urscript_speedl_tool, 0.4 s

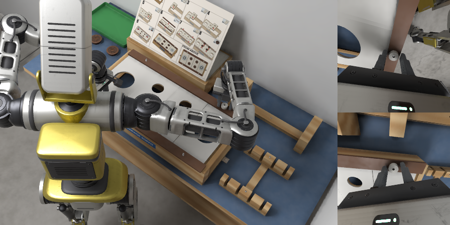R 263 1233 927, 0 100 0, 95 0 -32, 36. L -223 1234 951, 0 100 0, -59 0 -81, 36. Base. Camera 2208, 3 81 58, 100 -3 0

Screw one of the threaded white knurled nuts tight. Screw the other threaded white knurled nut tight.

speedl(in_tool([0.000, 0.000, 0.000, 0.00, 0.00, -1.94]), a=5) # right
rq_move(172) # right
speedl(in_tool([0.000, 0.000, -0.002, 0.01, 0.00, -1.95]), a=5) # left
rq_move(172) # left
set_base([0.000, 0.000, 0.000])
